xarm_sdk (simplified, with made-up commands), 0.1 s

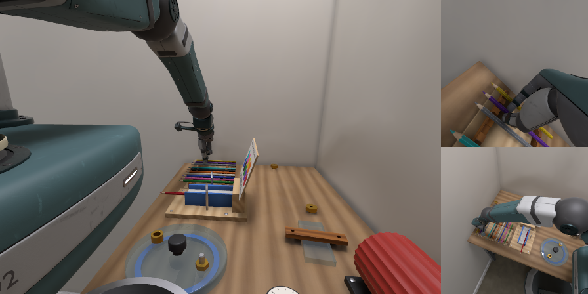R 161 725 913, 5 -8 -100, 7 99 -7, 0, tips 15 36 124, 16 57 126, 6 44 74. Base. Camera 256 -100 1184, -4 97 -25, 100 5 0
arm.set_servo_cartesian([161.2, 725.1, 912.8, -175.8, 3.1, 176.0])
arm.set_gripper_position(0)
arm.move_thumb(15.0, 36.4, 124.4)
arm.move_index(15.9, 57.4, 125.6)
arm.move_middle(6.4, 43.7, 74.5)
base.move(0.0, 0.0, 0.0)

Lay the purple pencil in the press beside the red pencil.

arm.set_servo_cartesian([161.1, 725.2, 910.1, -175.8, 3.1, 176.0])
arm.move_thumb(15.2, 36.7, 124.5)
arm.move_index(15.9, 57.6, 125.6)
arm.move_middle(6.4, 43.6, 74.5)
base.move(-0.1, 0.0, 0.0)
